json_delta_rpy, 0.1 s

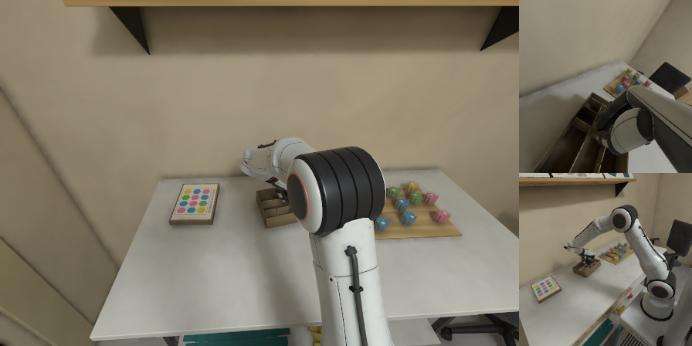R 700 5 65, 16 -2 -99, 24 -97 6, 3, tips 21 53 177, 34 77 178, 9 76 177, -14 61 80, -31 60 73. Base. Camera 29 153 699, 80 -4 -60, -5 -100 0

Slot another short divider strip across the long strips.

{"arm": {"position": {"x": -2.7, "y": -8.2, "z": 9.7}, "rotation": {"roll": 0.1, "pitch": 0.4, "yaw": 2.5}, "grip": 0.08, "index": {"index_x": 0.0, "index_y": 1.0, "index_z": -0.2}, "middle": {"middle_x": 0.0, "middle_y": 2.9, "middle_z": -0.1}, "ring": {"ring_x": 0.0, "ring_y": -2.0, "ring_z": 5.0}, "little": {"little_x": -0.5, "little_y": 0.1, "little_z": 3.9}}}
